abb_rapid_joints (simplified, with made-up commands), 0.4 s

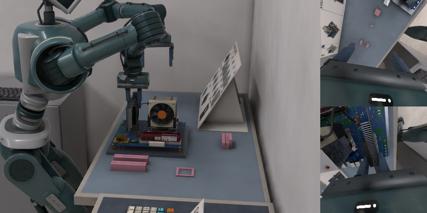R joints 119 25 -117 129 -79 59 25, 312 -55 118, 4 9 -100, -94 33 -1, 27. L joints 108 40 -94 102 104 -94 -33, 445 155 214, 0 0 -100, -99 10 0, 103. Torso joints 345. Base. Camera 15 -1738 708, 22 92 -33, 97 -23 0
T_ROB_R: MoveAbsJ [119.2,25.3,-116.8,129.1,-79.2,59.2,25.0], v10, fine, tool0;
T_ROB_R: g_MoveTo 27.3;
T_ROB_L: MoveAbsJ [107.5,39.6,-93.9,102.4,104.4,-94.2,-33.1], v10, fine, tool0;
T_ROB_L: g_MoveTo 103.1;
Set_torso [345.2];
Set_base [0.0,0.0,0.0];

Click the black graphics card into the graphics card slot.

T_ROB_R: MoveAbsJ [119.5,25.6,-116.5,129.1,-78.7,59.5,24.6], v10, fine, tool0;
T_ROB_R: g_MoveTo 40.3;
Set_base [-0.1,-0.1,0.0];
